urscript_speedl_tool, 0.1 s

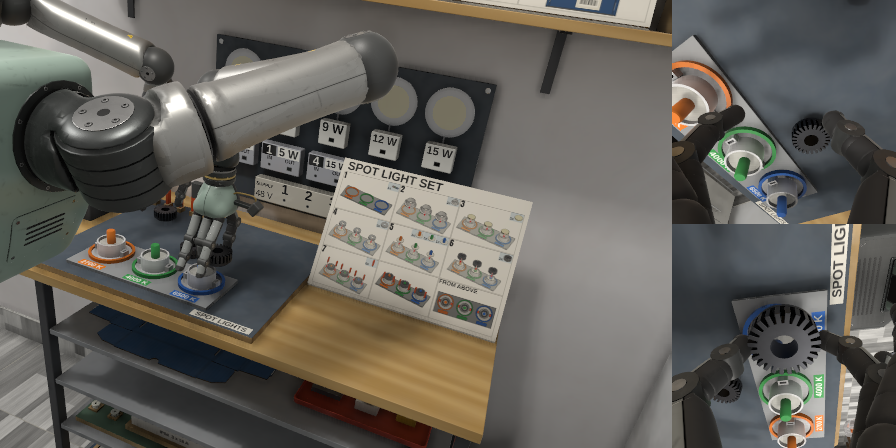R -170 506 916, 1 100 0, -39 0 -92, 49, tips 0 -34 144, 23 86 141, 0 33 146, -23 85 143. L -342 509 1121, -1 100 -1, 82 1 57, 64, tips 0 42 145, 23 -102 129, 0 -40 147, -23 -100 131. Base. Camera 626, 5 41 91, 99 -13 0

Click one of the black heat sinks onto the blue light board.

speedl(in_tool([-0.150, -0.044, -0.003, 0.00, 0.03, 0.12]), a=5) # right
rq_move(185) # right
set_thumb([0.000, 0.000, 0.000]) # right
set_index([0.000, -0.016, 0.010]) # right
set_middle([0.000, 0.000, 0.000]) # right
set_ring([0.000, 0.000, 0.000]) # right
speedl(in_tool([0.225, 0.074, 0.036, -0.02, 0.01, 0.68]), a=5) # left
rq_move(123) # left
set_thumb([0.000, 0.000, 0.000]) # left
set_index([0.000, 0.000, 0.000]) # left
set_middle([0.000, 0.000, 0.000]) # left
set_ring([0.000, 0.000, 0.000]) # left
set_base([0.000, 0.000, 0.00])
